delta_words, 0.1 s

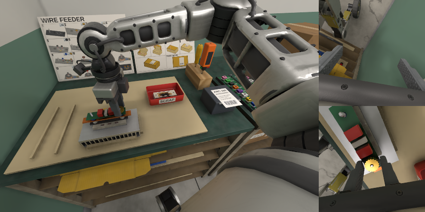R -136 289 280, 0 100 0, 2 0 100, 33. L -313 162 -289, 0 100 0, -86 0 -51, 110. Base. Head -30 45. Camera 408, 0 70 71, 100 0 0

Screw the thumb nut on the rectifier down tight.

R ccw 23 L right 0
